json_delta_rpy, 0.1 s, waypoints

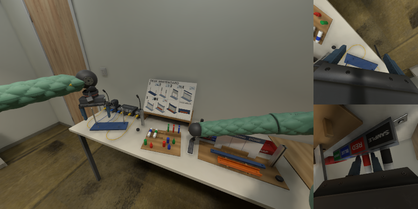R 658 -531 57, 35 -77 -53, 91 41 1, 30. L 716 186 262, 0 0 -100, 0 100 0, 110. Base. Camera 151 -23 580, 88 -21 -44, -23 -97 0

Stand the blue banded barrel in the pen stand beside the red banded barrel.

{"right": {"position": {"x": -6.8, "y": 17.2, "z": 29.8}}, "left": {"position": {"x": -0.1, "y": 0.4, "z": 0.0}, "rotation": {"roll": -0.1, "pitch": -0.1, "yaw": 0.0}}, "base": {"forward": 0.0, "left": -0.2, "turn_left": 0.0}}
